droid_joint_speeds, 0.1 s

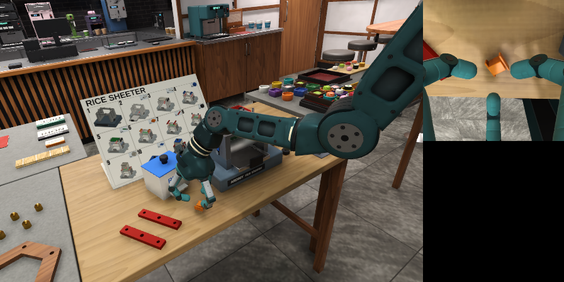R joints 5 17 72 29 -58 136, 537 9 835, 1 4 -100, -86 -51 -3, 43, tips 0 -30 137, 26 15 136, -26 15 136. Torso joints 782. Base. Camera 224 445 1311, 44 -75 -48, -88 -47 -7

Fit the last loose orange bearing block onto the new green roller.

[-0.01, 0.10, -0.38, 0.08, 0.16, -0.22, 0.71, 0.000, 0.000, 0.000, 0.000, 0.000, 0.000, 0.000, 0.000, 0.000, 0.000, 0.000, 0.000, 0.00]
